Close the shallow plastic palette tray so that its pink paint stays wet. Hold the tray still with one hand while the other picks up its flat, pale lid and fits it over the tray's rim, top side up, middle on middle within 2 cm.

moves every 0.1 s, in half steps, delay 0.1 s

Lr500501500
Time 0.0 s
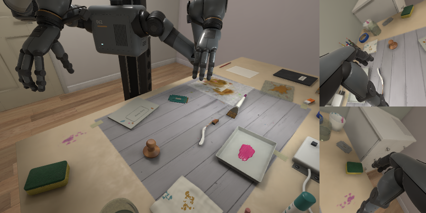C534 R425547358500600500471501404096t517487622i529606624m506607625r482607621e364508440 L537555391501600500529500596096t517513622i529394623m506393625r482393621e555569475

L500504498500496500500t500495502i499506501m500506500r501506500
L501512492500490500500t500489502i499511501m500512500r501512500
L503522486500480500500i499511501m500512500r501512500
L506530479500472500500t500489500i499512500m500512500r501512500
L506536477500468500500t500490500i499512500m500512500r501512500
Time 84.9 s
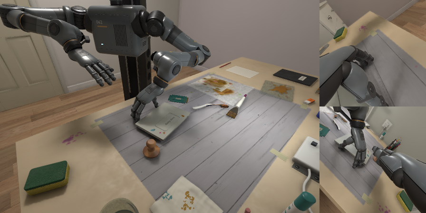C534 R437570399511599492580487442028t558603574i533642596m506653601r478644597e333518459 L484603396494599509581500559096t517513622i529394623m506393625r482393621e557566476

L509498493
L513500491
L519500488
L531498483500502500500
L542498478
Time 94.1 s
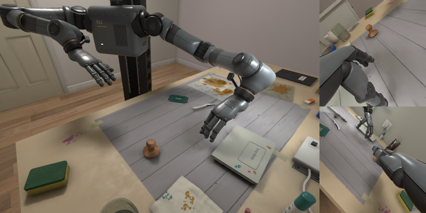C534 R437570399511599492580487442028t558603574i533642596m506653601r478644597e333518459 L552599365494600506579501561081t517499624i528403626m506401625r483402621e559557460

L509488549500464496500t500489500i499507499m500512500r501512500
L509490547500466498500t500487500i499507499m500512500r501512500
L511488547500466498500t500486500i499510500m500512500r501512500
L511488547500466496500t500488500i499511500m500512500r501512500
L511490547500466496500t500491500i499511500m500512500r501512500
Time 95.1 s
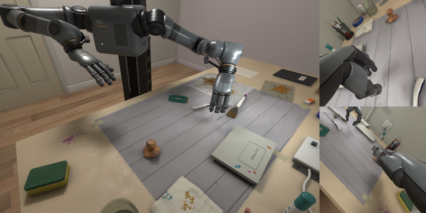C534 R437570399511599492580487442028t558603574i533642596m506653601r478644597e333518459 L557592391499600500526500597029t517476624i526430625m506431625r485431621e558559500

L509494551502466496500t500499500i500502500m500501500
L504502562502466498500t500496500i500504500m500501500
L501512572500466500500t500502500i500500501m500499500e453522573
L499524568500470500500t500502500i500499500e440538564
L497532557502476500500e445532550
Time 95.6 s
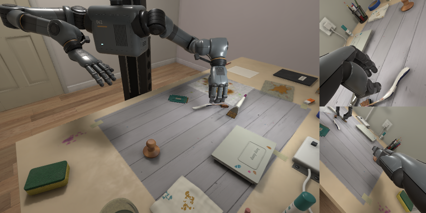C534 R437570399511599492580487442028t558603574i533642596m506653601r478644597e333518459 L558593406500600500497500600024t517473623i525433625m506432624r485431621e551562514

L497534532502486500500
L499530512
L500518502
hold
hold
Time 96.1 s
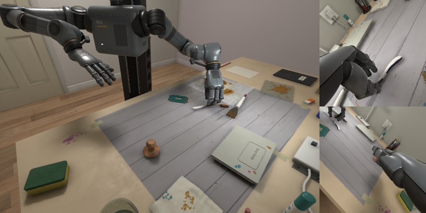C534 R437570399511599492580487442028t558603574i533642596m506653601r478644597e333518459 L558599412500600500489500599027t517475623i525432625m506432624r485431621e542567522

hold
L500502500
L502508498
L502512498
L502510498
L502510498
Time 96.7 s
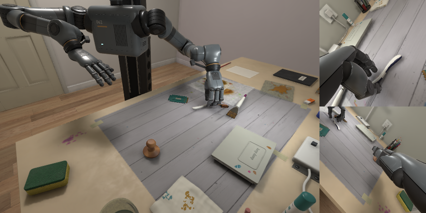C534 R437570399511599492580487442028t558603574i533642596m506653601r478644597e333518459 L558601411500600500489500599027t517475623i525432625m506432624r485431621e542567522

L502510498
L500510500
L500510500
L500510500
L500508500
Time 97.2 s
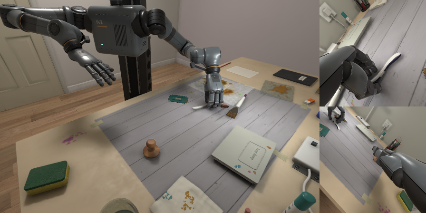C534 R437570399511599492580487442028t558603574i533642596m506653601r478644597e333518459 L558604411500600500489500599027t517475623i525432625m506432624r485431621e541568522

hold
L500500500
hold
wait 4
L500500502t500495500i500505500m500505500r500505500
L500498502t500493500i499507500m500507500
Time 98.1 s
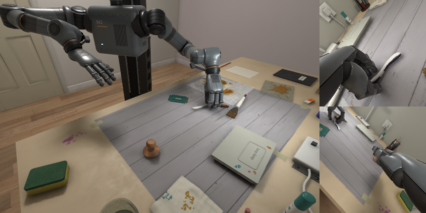C534 R437570399511599492580487442028t558603574i533642596m506653601r478644597e333518459 L558604411500600500489500599027t517475623i525432624m506432624r485431621e541568521

Lt500496500i500502500m500501500r500505500
Lt501492498i500504499m500502499r500505500
Lt501489497i500506498m500503499r500505500
Lt500498500i500504500m500504500
Lt499506502i500497501m500503501
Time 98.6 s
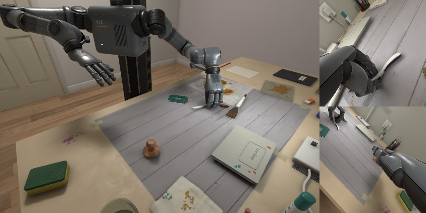C534 R437570399511599492580487442028t558603574i533642596m506653601r478644597e333518459 L558604411500600500489500599010t518465622i525439624m506437624r486439621e541568522

L500500498500498500500t500503501i500498501m500498501
L493500491500492500500t500495499i500503499m500501500
L486500479500484500500t501489497i499507498m500502499r500501499
L477500466500476500500t500500501i500502500m500502500r500499500
L470500457502470500500t500501500r500501500
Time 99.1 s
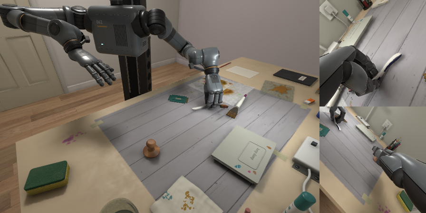C534 R437570399511599492580487442028t558603574i533642596m506653601r478644597e333518459 L557604409500600500483500599008t517465623i525440624m506440624r486441621e541570520

L467500453500466500500t501496499i500503499r500501500
L467502451500466498500t501490497i500505498m500502499
L469500451500466498500r500501500
L471500449500466500500t501491497i500505499m500502499r500502499
L478500440500468500500
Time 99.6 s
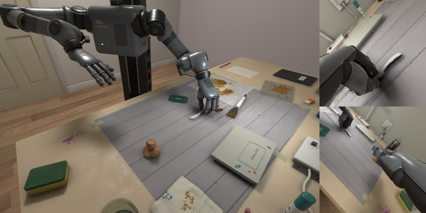C534 R437570399511599492580487442028t558603574i533642596m506653601r478644597e333518459 L548604397500600500454500589007t517464623i525440624m506441624r486441621e540580505

L485500433500470500500i500506498
L491500429500472500500r500501500
L493500430500472500500
L496498434500476500500
L496498442500478500500
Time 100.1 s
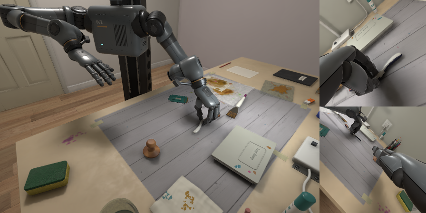C534 R437570399511599492580487442028t558603574i533642596m506653601r478644597e333518459 L545604379500600500431500573006t517464622i525440624m506442624r486442621e539586481

L498500458500484500500
L497500474500490498500
L499498490
hold
L500500500
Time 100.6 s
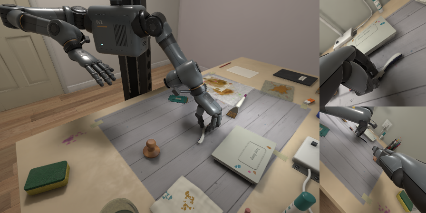C534 R437570399511599492580487442028t558603574i533642596m506653601r478644597e333518459 L544604369501600501422500563006t517464622i525440624m506442624r486441621e537586468

hold
Lt501494499i500504499
Lt500498500i500501500r500501500
Lt500501500i500499500m500499500r500499500
Li500499500m500498500r500498500
Lt500502499i500498499m500497500r500497500
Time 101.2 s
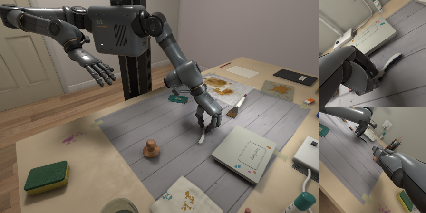C534 R437570399511599492580487442028t558603574i533642596m506653601r478644597e333518459 L544604369501600501422500563008t517465623i525439624m506442624r486441621e537586468

Lt500502500i500498500m500497500r500497500
Lt500505500i500495500m500494500r499493500
Lt500506501m500494501
Lt500506501
Lr500498500
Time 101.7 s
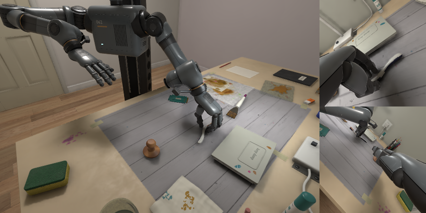C534 R437570399511599492580487442028t558603574i533642596m506653601r478644597e333518459 L544604369501600501422500563019t517470623i525434624m506435624r486434621e537586468

Li500499500m500499500
Lt500501500
L500498500
L500486500
L500472500t500503500i500497500m500497500r500497500
L500452502t500509500i501491500m500491500r499492500
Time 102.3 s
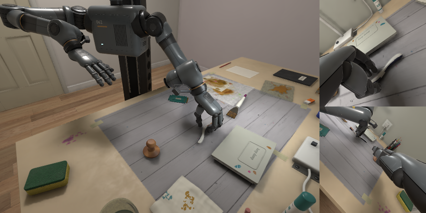C534 R437570399511599492580487442028t558603574i533642596m506653601r478644597e333518459 L544603369501600501422500563024t517474624i525433624m506433625r486432621e537586467

L501436508500502502500t500514500i501487500m500487500r499488500e513488485
L503432526500508502500t500517500i502484500m500484500r499484500
L508436545500514500500t500516500i501484500m500484500r499485500
L512444557500518500500t500511500r499489500
L512446561500520500500
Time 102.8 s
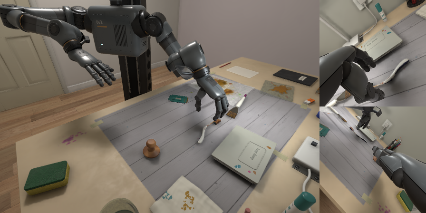C534 R437570399511599492580487442028t558603574i533642596m506653601r478644597e333518459 L545587374500600500426500567062t517492624i527414624m506414625r484414621e540584467

L510448563500520500500
L510448561500518500500
L512452557502518500500e509494531
L509458551502516500500e508494525
L508470537500512500500
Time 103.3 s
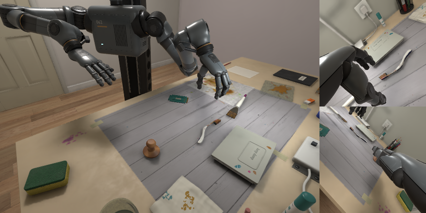C534 R437570399511599492580487442028t558603574i533642596m506653601r478644597e333518459 L548572392501600500440500580073t516498624i528409624m506408625r483409621e543583479

L504482524500508500500
L501490512
hold
hold
hold
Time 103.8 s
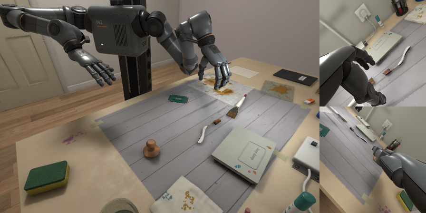C534 R437570399511599492580487442028t558603574i533642596m506653601r478644597e333518459 L549568396501600500444500583073t516498624i528409624m506408625r483409621e543583480

hold
hold
hold
hold
hold
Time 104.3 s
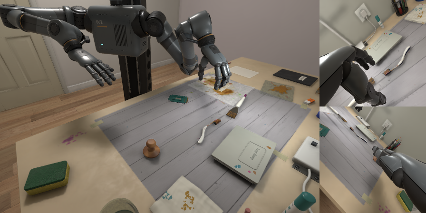C534 R437570399511599492580487442028t558603574i533642596m506653601r478644597e333518459 L549568396501600500444500583073t516498624i528409624m506408625r483409621e543583480

hold
hold
hold
hold
hold
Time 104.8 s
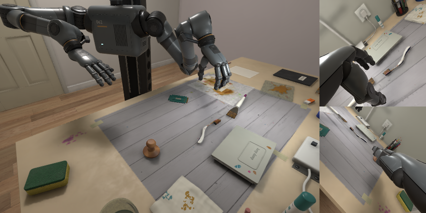C534 R437570399511599492580487442028t558603574i533642596m506653601r478644597e333518459 L549568396501600500444500583073t516498624i528409624m506408625r483409621e543583480

done
